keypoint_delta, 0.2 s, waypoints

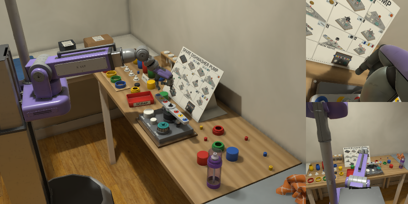R 26 842 1604, -1 100 -1, 100 1 -3, 28, tips 15 15 122, 15 79 123, 7 36 87, -9 31 79, -18 32 70. Base. Camera 1856, -2 50 87, 100 5 0

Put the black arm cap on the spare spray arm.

R482492561511499503490499503t501509498i501489499m500499497r500500497l501500498 B500499499
